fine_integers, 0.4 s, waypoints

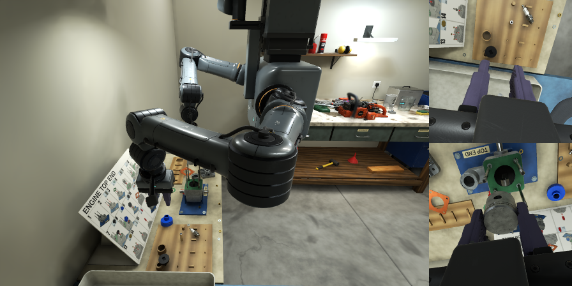R 347 -11 267, 0 -1 -100, 1 100 -1, 42. L 400 325 303, 0 -26 -97, -100 1 0, 30. Base. Camera 228 833 772, 1 -89 -46, -100 -2 0
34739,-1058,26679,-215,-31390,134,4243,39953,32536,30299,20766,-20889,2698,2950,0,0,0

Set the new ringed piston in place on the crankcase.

34116,-123,26238,61,-31459,25,3264,39941,32516,30287,20764,-20885,2714,2951,-1,1,0
